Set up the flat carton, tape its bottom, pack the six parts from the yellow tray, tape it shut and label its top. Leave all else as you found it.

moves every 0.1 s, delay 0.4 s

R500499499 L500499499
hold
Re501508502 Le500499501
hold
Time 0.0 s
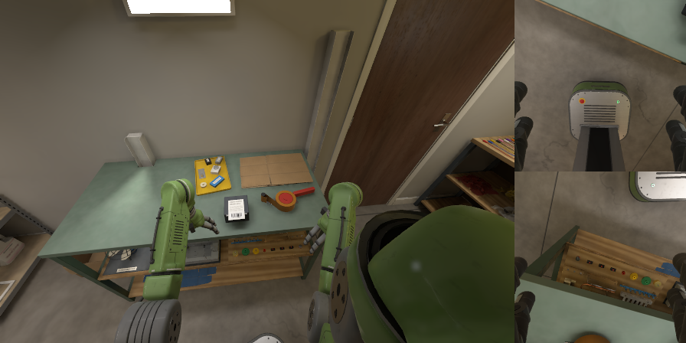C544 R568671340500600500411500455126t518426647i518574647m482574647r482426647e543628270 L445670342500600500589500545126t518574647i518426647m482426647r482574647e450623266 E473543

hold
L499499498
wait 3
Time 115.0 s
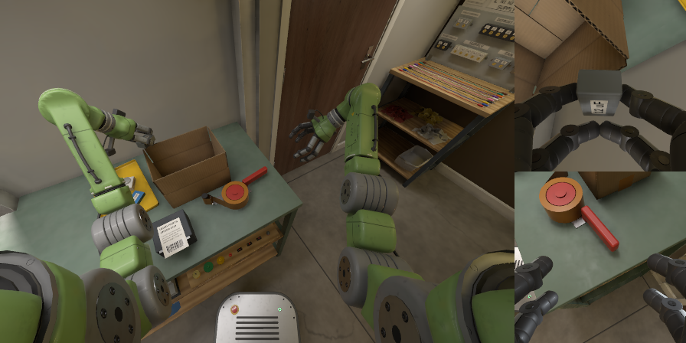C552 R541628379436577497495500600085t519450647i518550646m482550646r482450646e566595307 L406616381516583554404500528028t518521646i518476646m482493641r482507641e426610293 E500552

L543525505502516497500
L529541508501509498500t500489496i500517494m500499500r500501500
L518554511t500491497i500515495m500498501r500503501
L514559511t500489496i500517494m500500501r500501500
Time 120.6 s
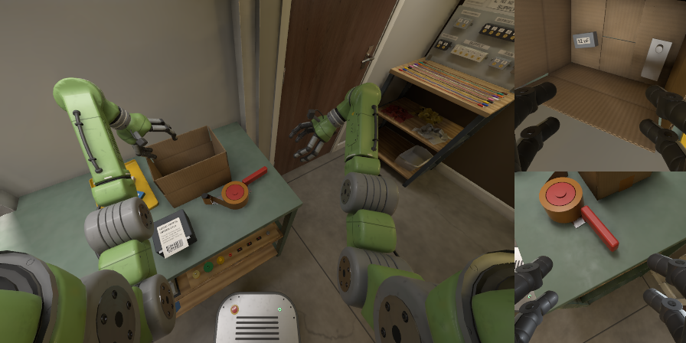C552 R541627379436577497495500600085t519450647i518550646m482550646r482450646e566595307 L417618373524591533431540440080t518548647i518452647m482453647r482547647e432597291 E500552

L480501491491460496500
L480502491492460496500
L480502492493460497500e496493503
L479502492494459498500e496498503
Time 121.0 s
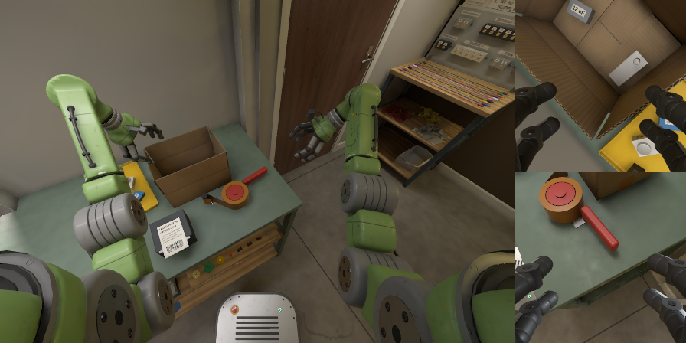C552 R541628379436577497495500600085t519450647i518550646m482550646r482450646e566595307 L408619370515595527481530406080t518548647i518452647m482453647r482547647e431592290 E500552

L479502492495459499500e496501503
L480502491496459500500e497500504
L480504491496460500500e496500504
L481514488496467499500e494504502
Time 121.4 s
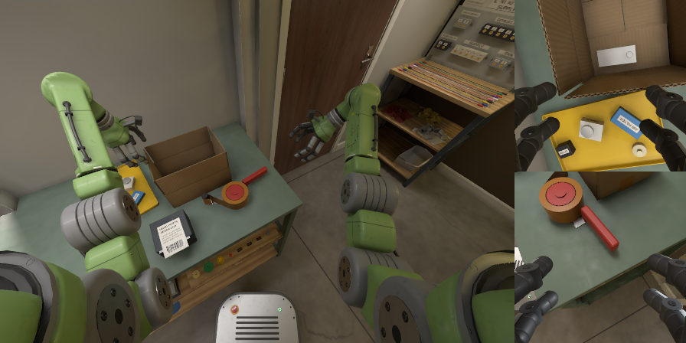C552 R541628379436577497495500600085t519450647i518550646m482550646r482450646e566595307 L399620367506598521540517410080t518548647i518452647m482453647r482547647e429587290 E500552

L480524484495475499500e493508499
Re500499502 L480536479494483498500e492516497
L481545476494490497500
L481550474494493496500
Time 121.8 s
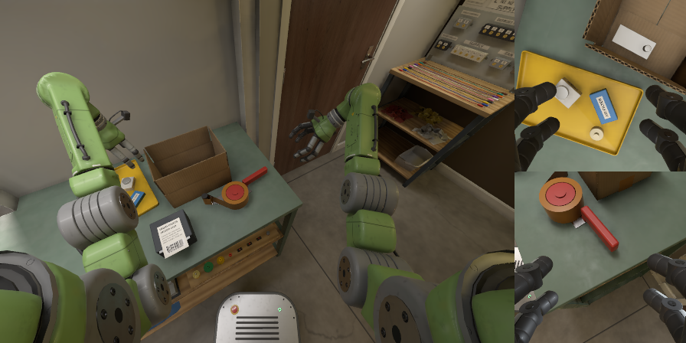C552 R541628379436577497495500600085t519450647i518550646m482550646r482450646e566595307 L390622363496599515585511449080t518548647i518452647m482453647r482547647e428587291 E500552

L482546476495494496500
L489529485497497498500
L497509494
hold
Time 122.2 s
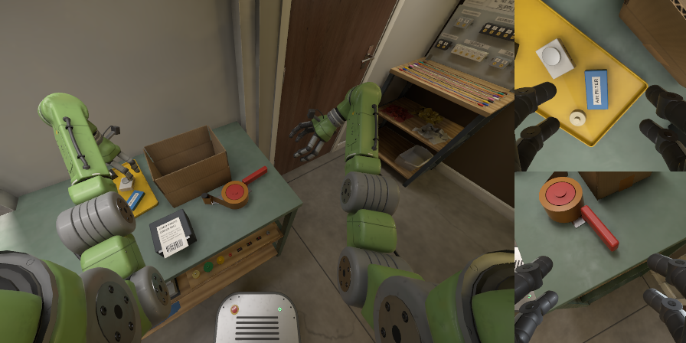C552 R541627379436577497495500600085t519450647i518550646m482550646r482450646e566594307 L381636355497600505596505474080t518548647i518452647m482453647r482547647e424592289 E500552

hold
L501499499
hold
L500511499t500494500i500505500m500505500r500495500
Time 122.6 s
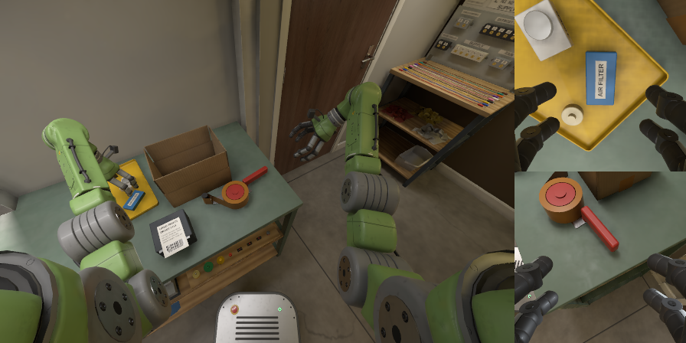C552 R541627379436577497495500600085t519450647i518550646m482550646r482450646e566594307 L376650349501600500598499479080t518548647i518452647m482453647r482547647e422598287 E500552

L501531499
L501542499i500505500m500505500r500495500
L501537499t500496500i500505500m500505500r500495500
L501529499t500496500i500505500m500505500r500495500
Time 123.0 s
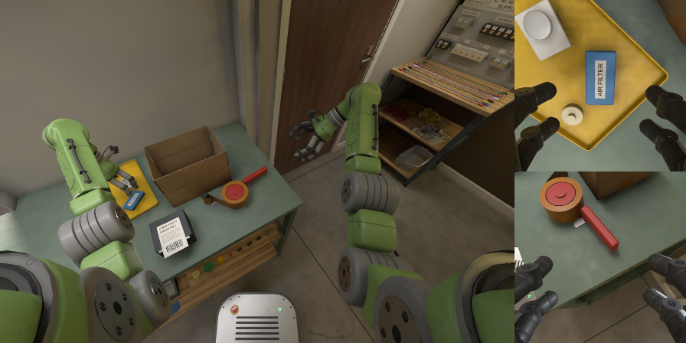C552 R541627379436577497495500600085t519450647i518550646m482550646r482450646e566594307 L376649349500600500598500479080t518548647i518452647m482453647r482547647e422598287 E500552

L501524499t500495500i500505500m500505500r500495500
L501516499t500495500i500505500m500505500r500495500
L501507499t500495500i500505500m500505500r500495500
Lt500495500i500505500m500505500r500495500
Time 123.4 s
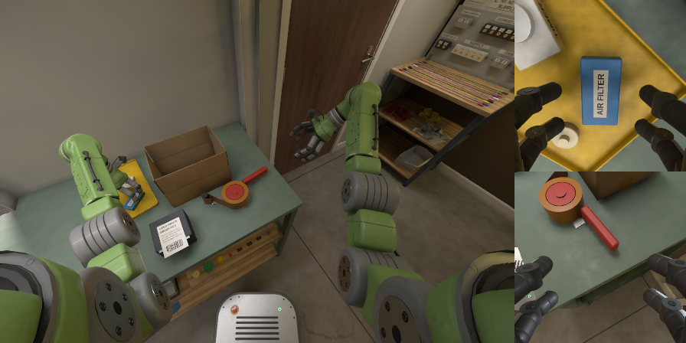C552 R541627379436577497495500600085t519450647i518550646m482550646r482450646e566594307 L376664349500600499598499479068t518542647i518458647m482458647r482542647e422605287 E500552

Lt500495500i500505500m500505500r500495500
Lt500495500i500505500m500505500r500495500
Lt500495500i500505500m500505500r500495500
Lt500495500i500505500m500505500r500495500
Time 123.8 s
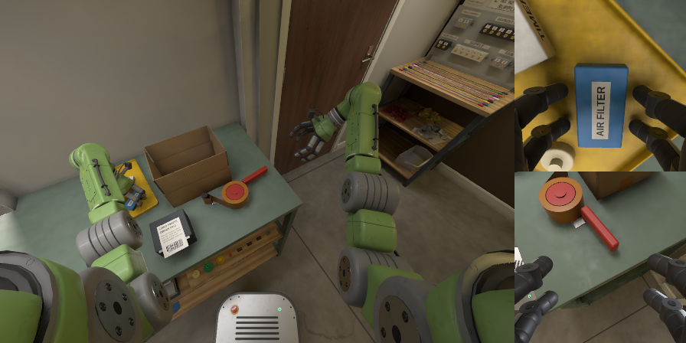C552 R541627379436577497495500600085t519450647i518550646m482550646r482450646e566594307 L376672349500600500598500479056t518536647i518464647m482464647r482536647e422608287 E500552

Lt500495500i500505500m500505500r500495500
Lt500497499i500504499m500504499r500496499
Lt500492498i500512497m500512497r500489497
Lt500487496i500520494m500519494r500481494
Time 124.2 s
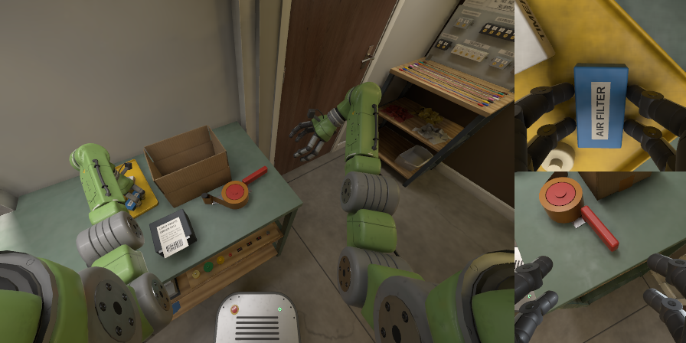C552 R541627379436577497495500600085t519450647i518550646m482550646r482450646e566594307 L376672349500600500598500479044t518530647i518469647m482470647r482530647e422608287 E500552

Lt500485495i500522493m500521493r500479493
Lm500520494r500480494
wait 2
L500482499
L501465499
L502452500e500481502
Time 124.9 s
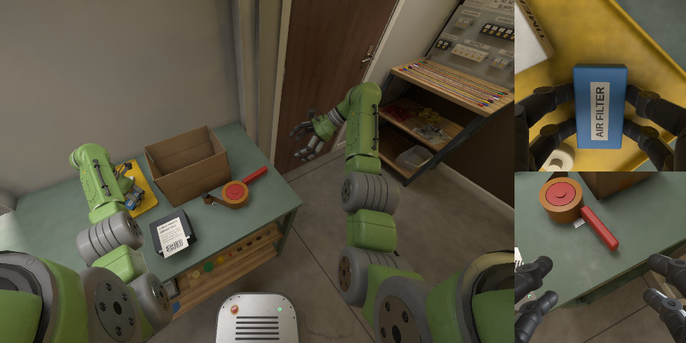C552 R541627379436577497495500600085t519450647i518550646m482550646r482450646e566594307 L376672349500600500598500479039t518527646i518472646m482472646r482528646e422608287 E500552

L504447501502499501500e501480502
L509442506505499503500
L515442511507499504500
L519443515509498505500
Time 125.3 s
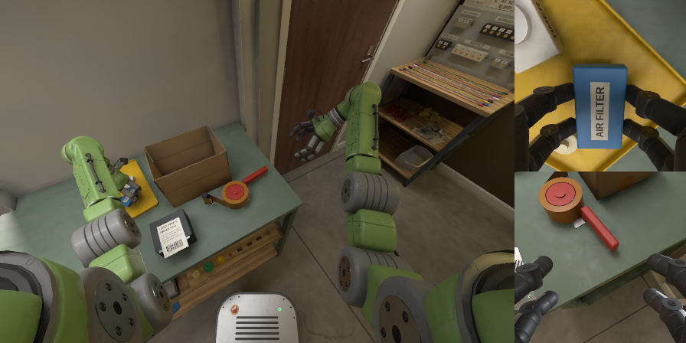C552 R541627379436577497495500600085t519450647i518550646m482550646r482450646e566594307 L376663349500600500598500479039t518527646i518472646m482472646r482528646e423605287 E500552

L522444517511497505500
Re500499502 L528450517512496504500e514496500
L533458515512495502500
L543472512512491498500
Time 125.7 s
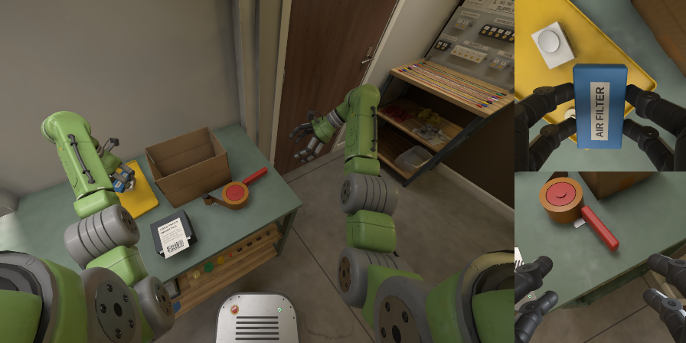C552 R541628379436577497495500600085t519450647i518550646m482550646r482450646e566595307 L380640353495599509598507481039t518527646i518472646m482472646r482528646e425598286 E500552

L552483510513488495500
L559493508514487493500
L561496507514486492500
L560499507512486491500
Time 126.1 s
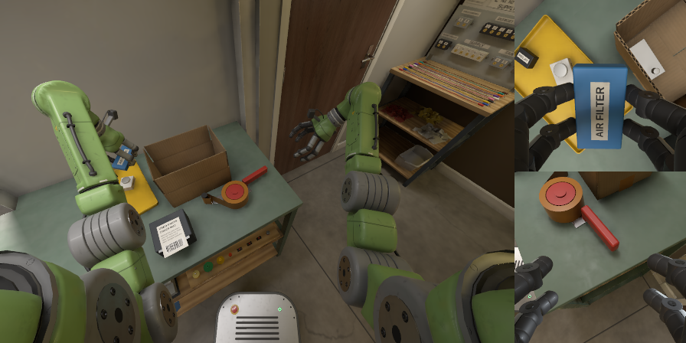C552 R541627379436577497495500600085t519450647i518550646m482550646r482450646e566594307 L393618361488596526598515490039t518527646i518472646m482472646r482528646e432593284 E500552

L556504508509487491500
L541519508501490493500
L525535508493494494500
L511548508485497495500
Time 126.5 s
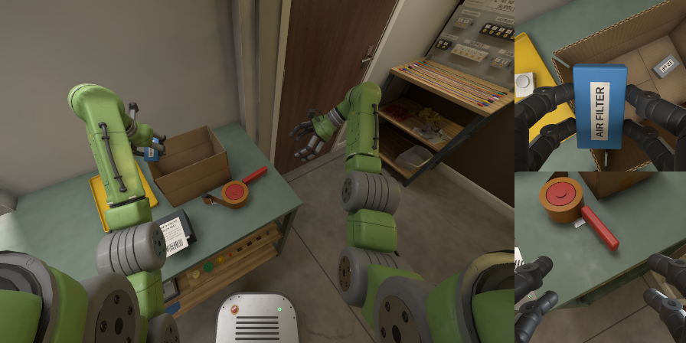C552 R541627379436577497495500600085t519450647i518550646m482550646r482450646e566593307 L418614365490590543599505513039t518527646i518472646m482472646r482528646e442600278 E500552

L502557506480499496500
L498558503480501496500
L498555500483501497500
L500550497486500497500
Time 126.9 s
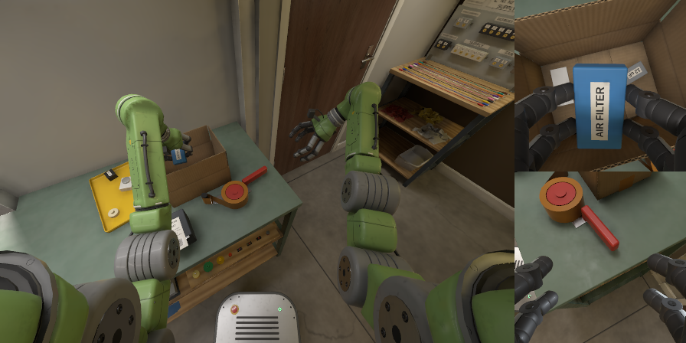C552 R541627380436577497495500600085t519450647i518550646m482550646r482450646e565593307 L433625369493592539596496526039t518527646i518472646m482472646r482528646e448605277 E500552

L501545494489500498500
L501538494492500499500
L501532496495500499500
L500525497
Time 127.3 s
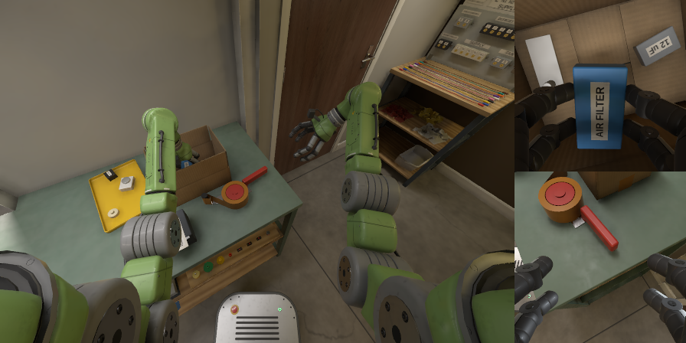C552 R541627379436577497495500600085t519450647i518550646m482550646r482450646e566594306 L434650369498599511596499527039t518527646i518472646m482472646r482528646e447604286 E500552

L500520498
L500511499
L500502499
hold
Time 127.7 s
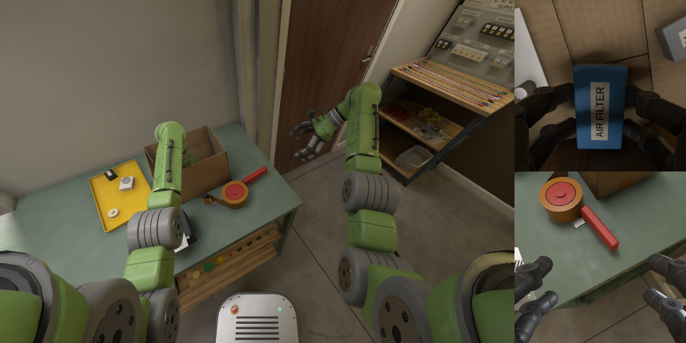C552 R541627379436577497495500600085t519450647i518550646m482550646r482450646e566594307 L434667368500600499596500527039t518527646i518472646m482472646r482528646e446607291 E500552

hold
L500499499t500490497i500516496m500515496r500485496
Lt500497499i500505499m500505499r500495499
Lt500501500i500499500m500499500r500501500
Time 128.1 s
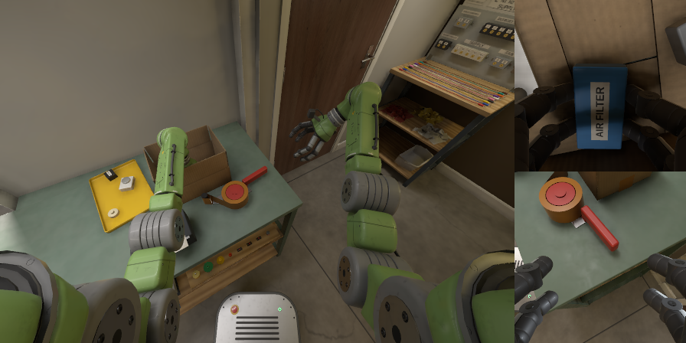C552 R541627379436577497495500600085t519450647i518550646m482550646r482450646e566593307 L434671368500600500596500527039t518527646i518472646m482472646r482528646e446609291 E500552

Lt500501500i500499500m500499500r500501500
Lt500501500i500498500m500498500r500501500
Lt500502500i500498500m500498500r500502500
Lt500506500i500495500m500495500r500506500
hold
Lr500504500
hold
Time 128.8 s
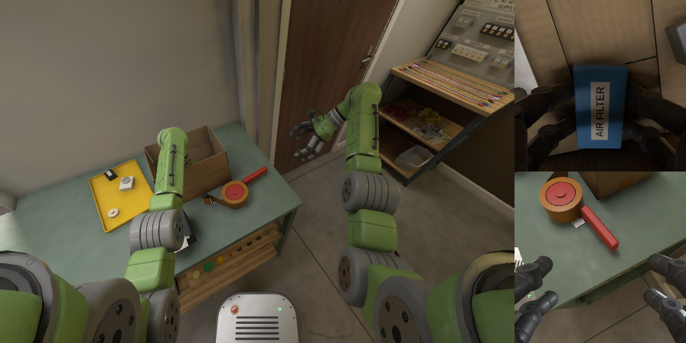C552 R541627379436577497495500600085t519450647i518550646m482550646r482450646e566593307 L434671368500600500596500527044t518529646i518469647m482470646r482530646e446609291 E500552

hold
hold
L500497499
L500487499
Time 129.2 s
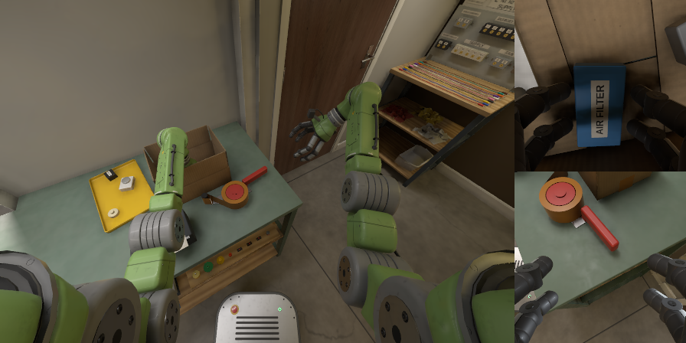C552 R541627379436577497495500600085t519450647i518550646m482550646r482450646e566593307 L434671368500600500596500527054t518535646i518465647m482465646r482535646e446609291 E500552

L500475500501500501500
L500463501505500501500
L500454502509500501500
L499446502513500502500
L499441501516500503500
L500438497519500503500
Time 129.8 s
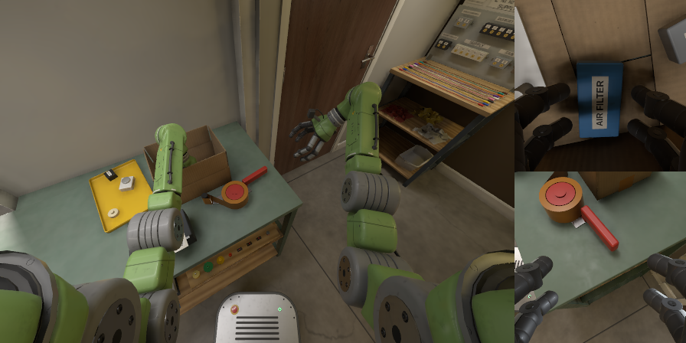C552 R541627379436577497495500600085t519450647i518550646m482550646r482450646e566593307 L434665368500600501596500527054t518535646i518465647m482465646r482535646e446607291 E500552

L501439493520500503500
L501439492521500503500
L501444492520500503500
L501466494513500502500
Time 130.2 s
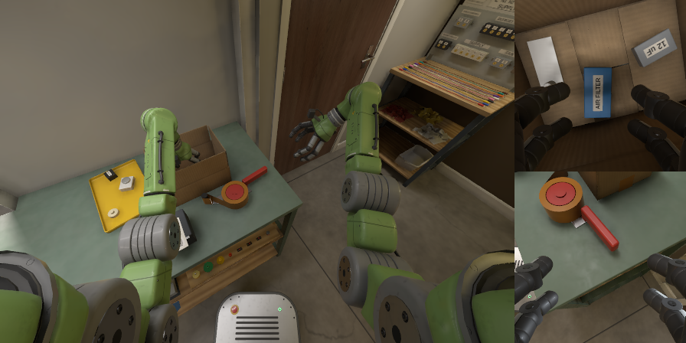C552 R541627379436577497495500600085t519450647i518550646m482550646r482450646e566593307 L434643370497598520596498527054t518535646i518465647m482465646r482535646e447602284 E500552

L500489498
Le497517518
hold
hold
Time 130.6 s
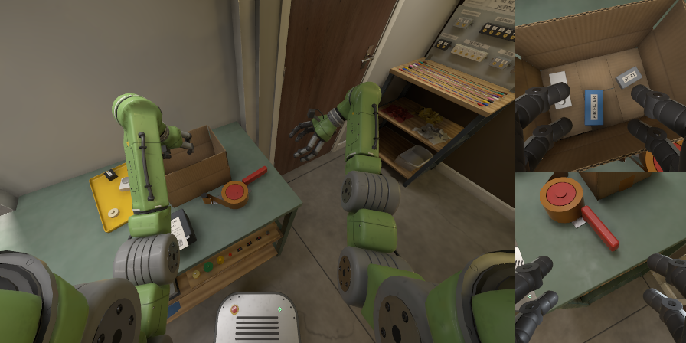C552 R541627380436576497495500600085t519450647i518550646m482550646r482450646e566593307 L434616368492587549597494525054t518535646i518465647m482465646r482535646e449605274 E500552

L500499498
L486501497496506502500t500499500i500502500m500502500r500498500e493500510
L462505495489516505500t500494499i500509499m500509499r500491499
L443508495484522507500t500499500i500502500m500502500r500498500
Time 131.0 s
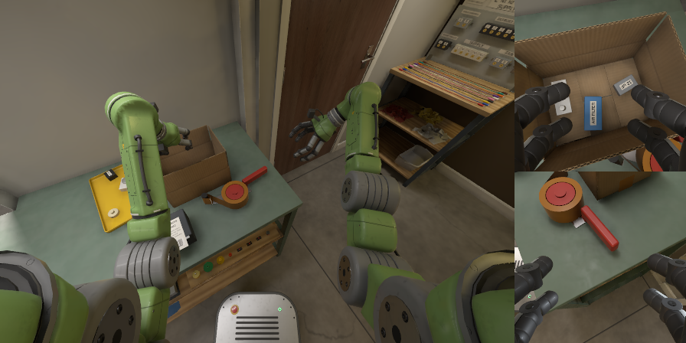C552 R541627380436577497495500600085t519450647i518550646m482550646r482450646e566593307 L434614368492585552597494525054t518535646i518465647m482465646r482535646e449606273 E500552

L436509495483524508500t500493499i500509498m500509498r500491498
L436509494483525508500t500501501i500497501m500497501r500503501
L439508492483525509500i500497501r500503501e468482528
L442511488484523508500e472485523
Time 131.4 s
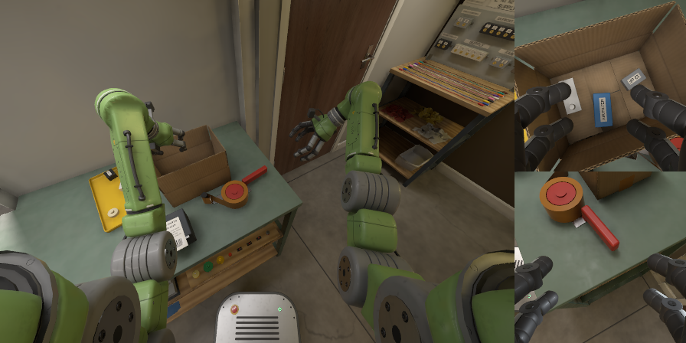C552 R541626380436576497495500600085t519450647i518550646m482550646r482450646e565593307 L426614367494588547599499515050t518533646i518467646m482468646r482533646e445604277 E500552

Re500499502 L448517483487521506500i500498500e475490513
L455524476490518504500e480501502
L461531468493515502500e484512493
L465535464495513500500
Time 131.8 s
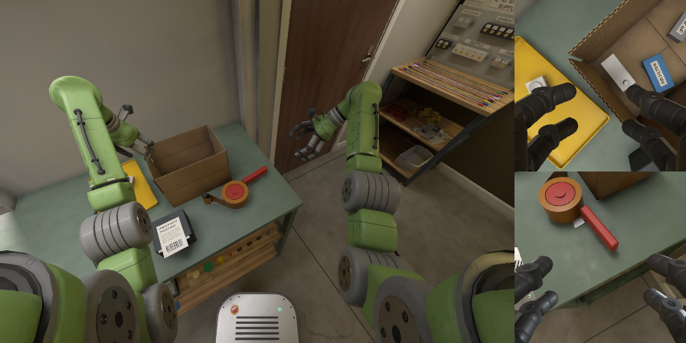C552 R541626379436577497495500600085t519450647i518550646m482550646r482450646e566593307 L400619364497597524597509476046t518531647i518469647m482469646r482531646e433594288 E500552

L466537462495512499500
L467537462495512499500
L468537463495512499500
L475528471496510499500
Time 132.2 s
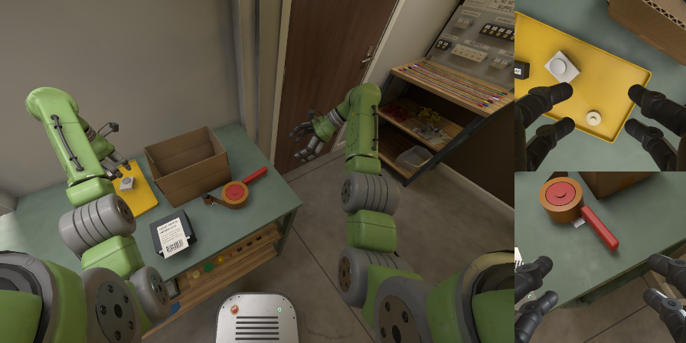C552 R541627379436577497495500600085t519450647i518550646m482550646r482450646e566594307 L379630354496600509586508449049t518532647i518467647m482468647r482532647e423594289 E500552

L488513485
hold
hold
hold
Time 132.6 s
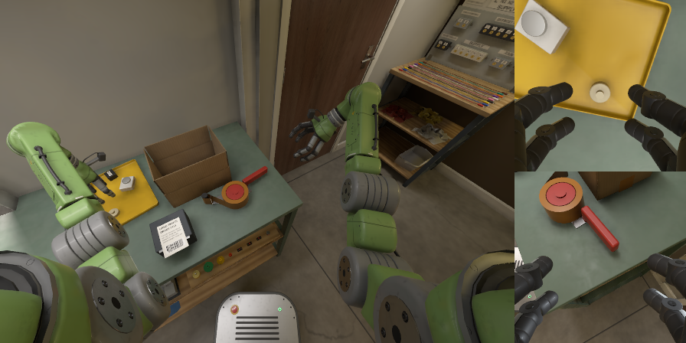C552 R541627379436577497495500600085t519450647i518550646m482550646r482450646e566594307 L364646338500600502575501434049t518532647i518467647m482467647r482532647e417603283 E500552

hold
L501521499
L501541499
L501543499
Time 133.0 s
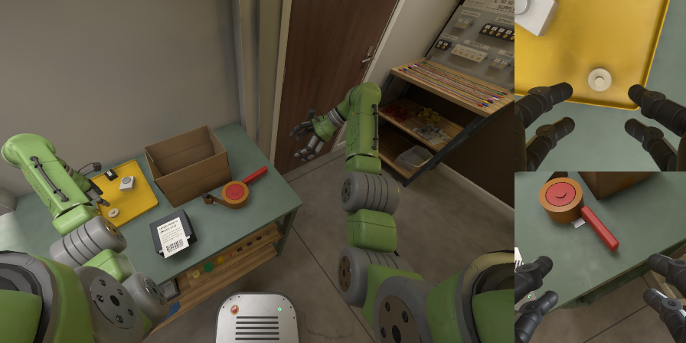C552 R541627379436577497495500600085t519450647i518550646m482550646r482450646e566594307 L361650335500600500572500430049t518532647i518467647m482467647r482532647e415605282 E500552

L500532499
L501525499
L501520499
L501512499
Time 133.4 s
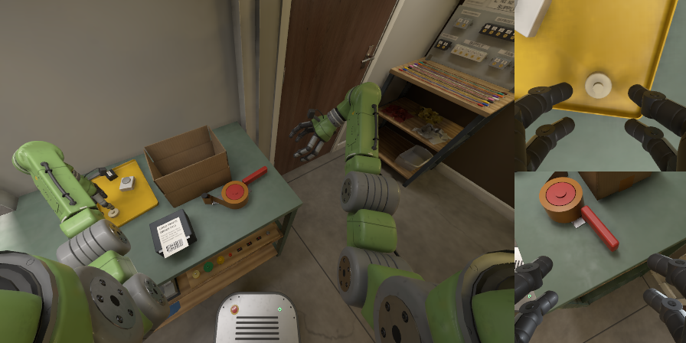C552 R541627379436577497495500600085t519450647i518550646m482550646r482450646e566594307 L361659335500600500572500431049t518532647i518467647m482467647r482532647e416610282 E500552

L501503499
hold
hold
hold
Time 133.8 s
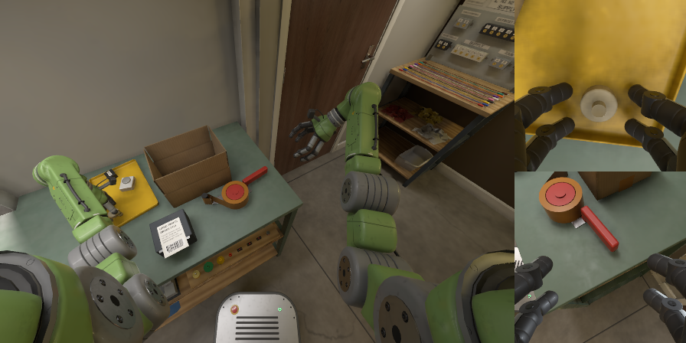C552 R541627379436577497495500600085t519450647i518550646m482550646r482450646e566594307 L361671335500600500572500430049t518532647i518467647m482467647r482532647e417616281 E500552

hold
hold
L501498499
Le499502502
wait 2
Lt500497500i500503500m500503500r500497500
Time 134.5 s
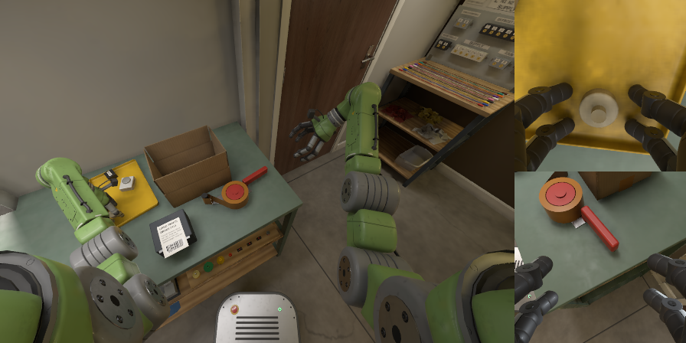C552 R541627379436577497495500600085t519450647i518550646m482550646r482450646e566594307 L361672335500600500572500430049t518532647i518467647m482467647r482532647e417616281 E500552

Lt500494500i500505500m500505500r500495500
Li500505500m500505500r500495500
Lt500494500i500505500m500506500r500495500
Lt500494500i500505500m500505500r500495500
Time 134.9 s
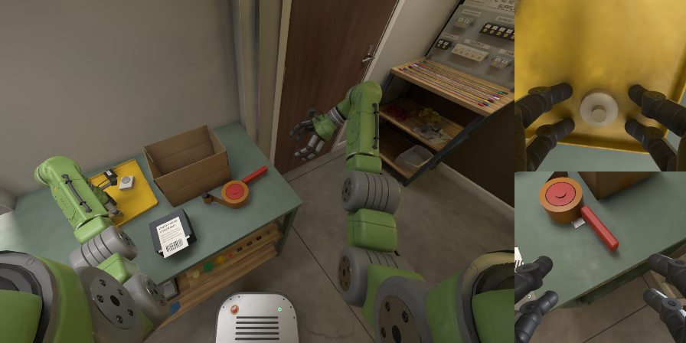C552 R541626379436577497495500600085t519450647i518550646m482550646r482450646e566593307 L361671335500600500572500430049t518532647i518467647m482467647r482532647e417616281 E500552

Lt500494500i500505500m500505500r500495500
Lt500494500i500505500m500505500r500495500
Lt500494500i500505500m500505500r500495500
Lt500494500i500505500m500505500r500495500
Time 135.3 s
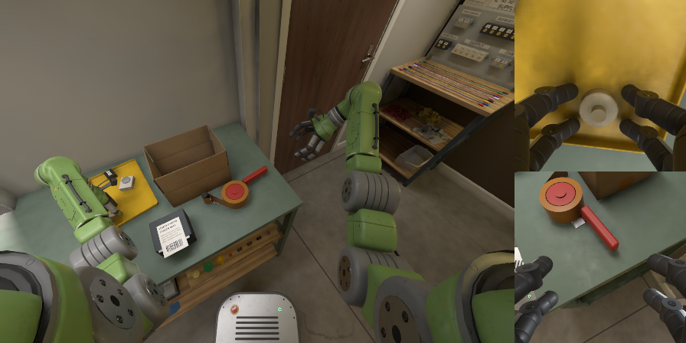C552 R541626379436577497495500600085t519450647i518550646m482550646r482450646e566593307 L361671335500600500572500430036t518525647i518473647m482474647r482527647e417616281 E500552

Lt500494500i500505500m500506500r500495500
Lt500499500i500505500m500501500r500495500
Li500505500r500495500
Lt500497499i500502499m500504499r500498499
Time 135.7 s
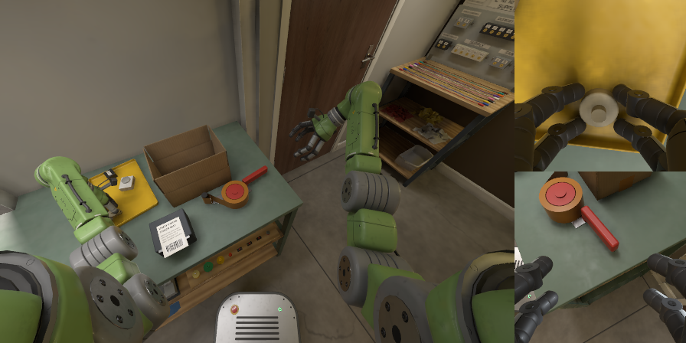C552 R541626379436577497495500600085t519450647i518550646m482550646r482450646e566593307 L361671335500600500572500430022t518517647i518479647m482480647r482521647e417616281 E500552

Lt500491497i500508497m500512496r500492497
Lt500486494i500515493m500519492r500485493
Lt500484493i500520491m500522490r500480491
L501499499t500486494m500521491
